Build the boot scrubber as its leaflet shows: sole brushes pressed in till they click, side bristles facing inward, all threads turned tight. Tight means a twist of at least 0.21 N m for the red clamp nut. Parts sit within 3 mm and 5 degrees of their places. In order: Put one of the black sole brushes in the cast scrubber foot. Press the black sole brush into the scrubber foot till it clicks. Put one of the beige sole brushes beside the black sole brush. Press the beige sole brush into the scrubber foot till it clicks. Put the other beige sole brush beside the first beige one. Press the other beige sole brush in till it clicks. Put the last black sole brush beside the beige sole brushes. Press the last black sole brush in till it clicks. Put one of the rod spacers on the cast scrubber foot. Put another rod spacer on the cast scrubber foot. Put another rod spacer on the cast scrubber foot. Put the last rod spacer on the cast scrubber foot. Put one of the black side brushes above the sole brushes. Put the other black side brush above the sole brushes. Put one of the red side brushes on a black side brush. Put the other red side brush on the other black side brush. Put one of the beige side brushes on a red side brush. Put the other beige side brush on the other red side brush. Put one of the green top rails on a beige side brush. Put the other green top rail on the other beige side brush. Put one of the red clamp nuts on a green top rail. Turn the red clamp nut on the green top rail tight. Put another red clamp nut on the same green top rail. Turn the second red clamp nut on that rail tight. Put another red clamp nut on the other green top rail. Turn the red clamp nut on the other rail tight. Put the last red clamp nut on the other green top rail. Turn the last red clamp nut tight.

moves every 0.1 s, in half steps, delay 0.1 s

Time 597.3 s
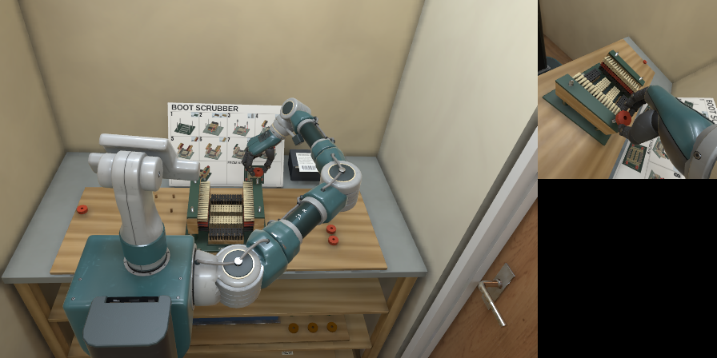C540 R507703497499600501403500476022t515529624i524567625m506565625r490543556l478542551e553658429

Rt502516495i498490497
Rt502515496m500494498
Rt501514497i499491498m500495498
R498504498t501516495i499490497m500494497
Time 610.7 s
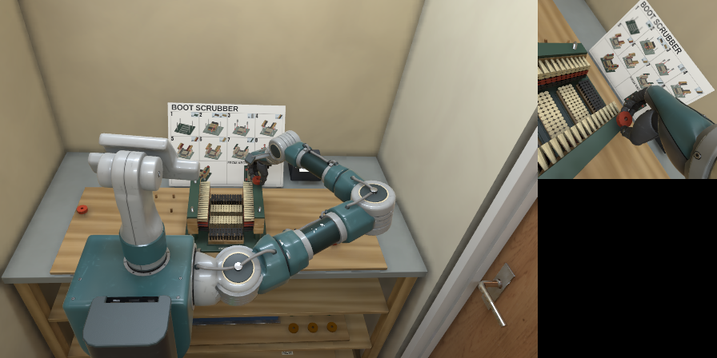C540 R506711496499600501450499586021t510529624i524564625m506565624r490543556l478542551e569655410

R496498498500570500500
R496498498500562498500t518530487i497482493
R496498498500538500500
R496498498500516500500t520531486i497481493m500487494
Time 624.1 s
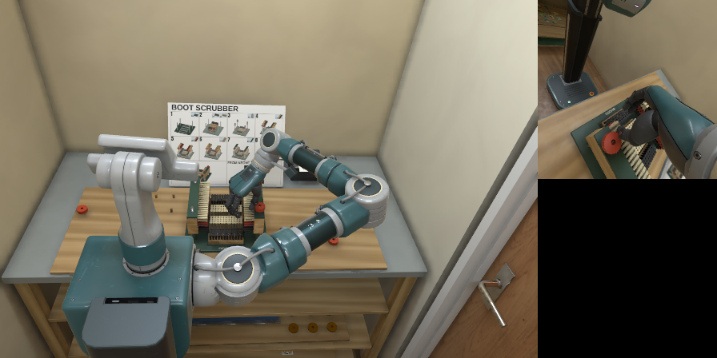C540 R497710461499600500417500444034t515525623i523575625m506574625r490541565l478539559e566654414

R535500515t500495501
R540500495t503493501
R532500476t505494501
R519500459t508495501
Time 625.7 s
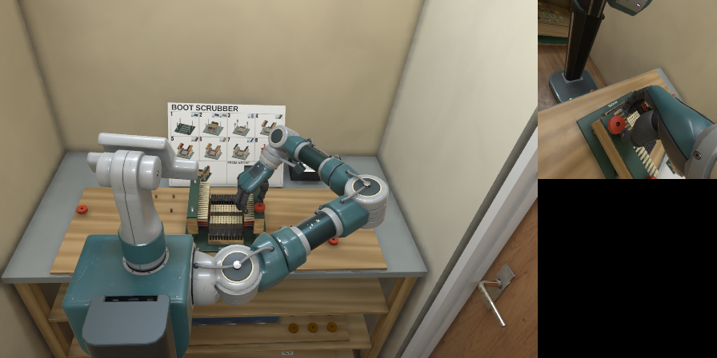C540 R504710464499600501417500444038t507521624i523575625m506574625r490541565l478539559e566655414

R497500454t509496501
R475500458t510502500
R460500475t508508500
R452500497t504512500
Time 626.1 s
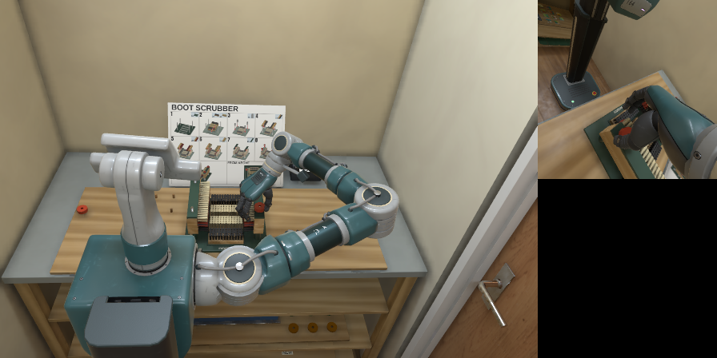C540 R505710457499600501417500444052t515507625i523575625m506574625r490541565l478539559e570656408

R459500517t499513499
R473500534t494512499e475486534
R497500542e480488527
R521502540t490498501e491500513
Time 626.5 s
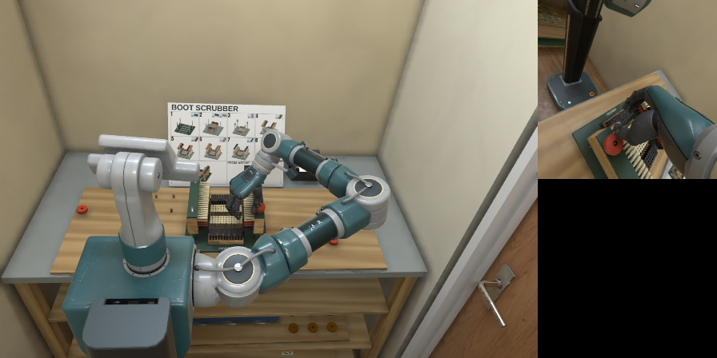C540 R497710460499600500417500444032t522527623i523575625m506574625r490541565l478539559e566654414

R537504521t491493501e504508496
R544504499t494489502
R538502477t499487502
R521500459t504489502
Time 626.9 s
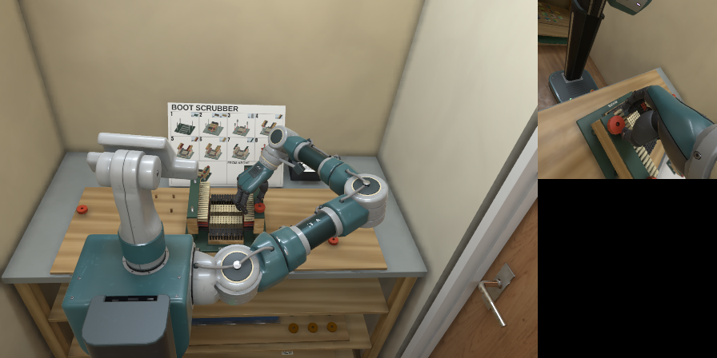C540 R504710464499600501417500444036t506523623i523575625m506574625r490541565l478539559e566654414

R497498454t508495501
R473498458t510502501
R458500473t509508500
R450500494t505513500
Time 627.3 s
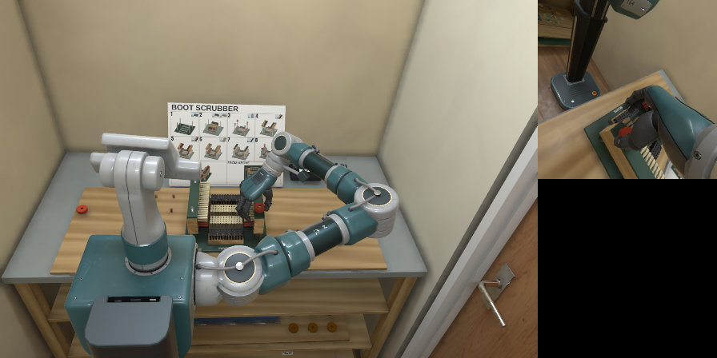C540 R504710456499600501417500445053t516506625i523575625m506574625r490541565l478539559e570656408

R457500517t500515499
R471500536t494513499e475486534
R497502544e480490527
R523502540t491499500
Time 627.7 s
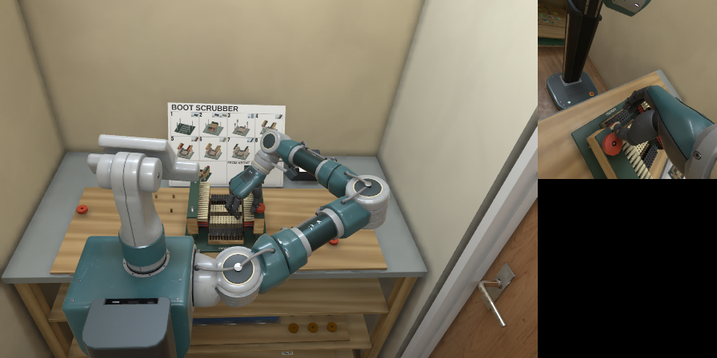C540 R497710460499600500417500444033t522527623i523575625m506574625r490541565l478539559e566654414

R541502521t493494500
R546500497t496492501
R538500475t500491501
R521500455t504492502
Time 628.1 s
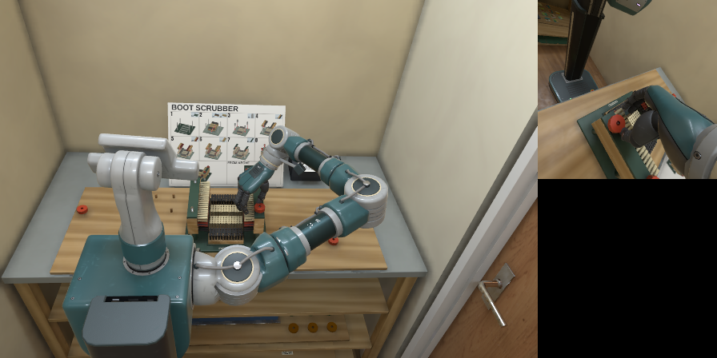C540 R503711465499600501417499444034t509525623i523575625m506574625r490541565l478539559e566655414

R496500450t508497501
R471498454t509502501
R454498473t507507500
R446498496t503510500e484488525
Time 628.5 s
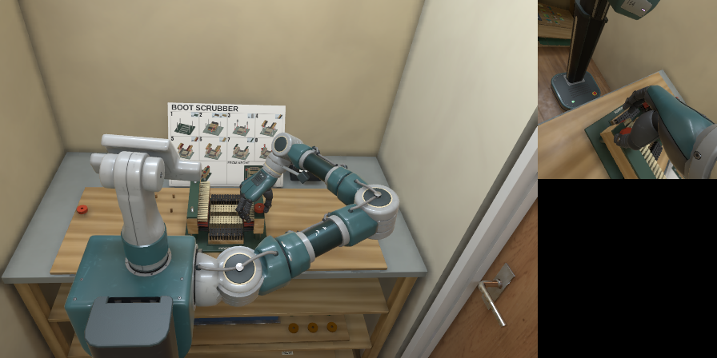C540 R504711456499600501417500444049t517510625i523575625m506574625r490541565l478539559e570656408

R454500521t499511499
R469500542t494508499
R496502550t493502500
R525500548t495499500
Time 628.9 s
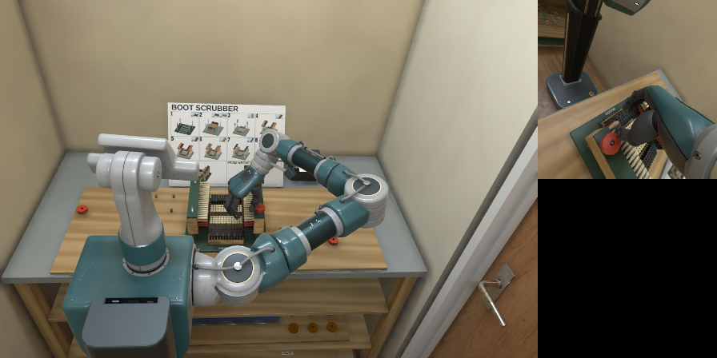C540 R496711461499600500417500444035t518524624i523575625m506575625r490541565l478539559e566654414

R532498532t498497500
R519498513t499496500
hold
hold
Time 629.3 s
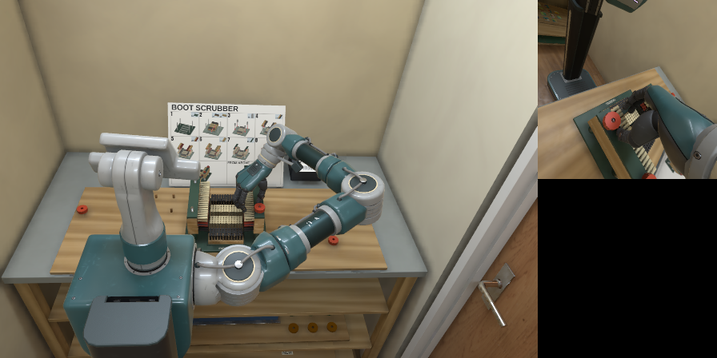C540 R502711467499600500417499444039t515521624i523575625m506574625r490541565l478539559e564655417

hold
R515498465
R529498434e538506443
R513498429
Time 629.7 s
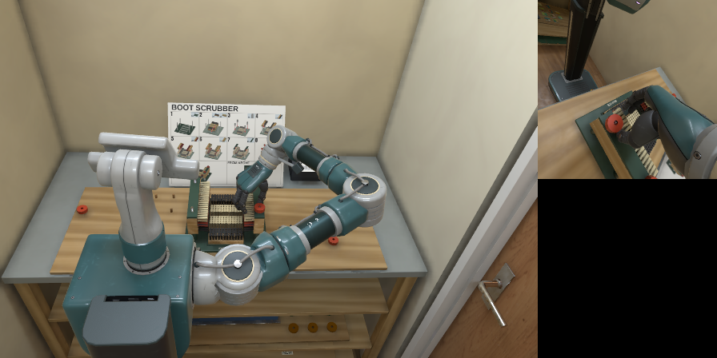C540 R503711464499600501417500444043t510517624i523575625m506574625r490541565l478539559e565655415

R482500445t510507501
R454498475t511516501
R445498506t504518499
R458500533t499514499
